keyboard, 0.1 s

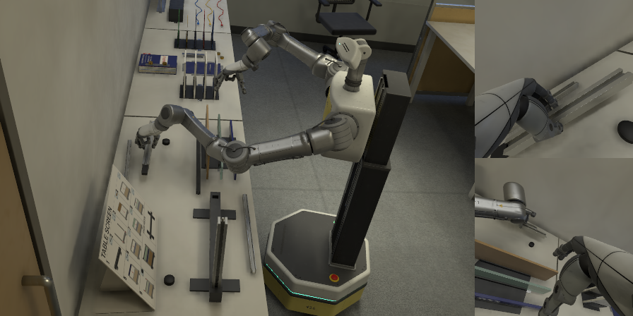R 65 1033 1827, 0 100 0, -98 0 18, 104, tips 9 -10 133, 26 112 135, 7 113 135, -11 44 71. L -279 1251 1662, 1 99 15, 100 -2 3, 22, tips 15 -31 134, 26 -69 136, 6 -69 135, -11 -46 61. Base. Camera 1317, 6 61 79, 100 -9 0

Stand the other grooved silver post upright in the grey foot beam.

R> s1 L> d13 r13 s14 i4 x15
